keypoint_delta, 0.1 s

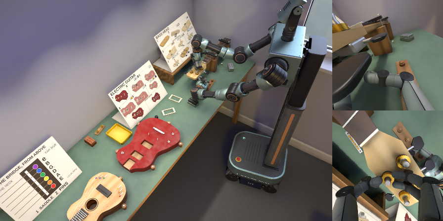R 151 1352 1647, 0 100 0, 31 0 -95, 18, tips 0 -19 130, 12 16 131, -12 17 131. L 229 1443 1609, 41 21 89, 81 37 -46, 55, tips 0 -28 107, 12 -99 132, -12 -100 131. Base. Camera 1497, -4 74 67, 100 6 0

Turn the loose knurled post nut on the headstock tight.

R500501499510500485492500514t500506496i500495497m500495497 L500499500503503498497497502t500500500i500494494m500500500 B500500500
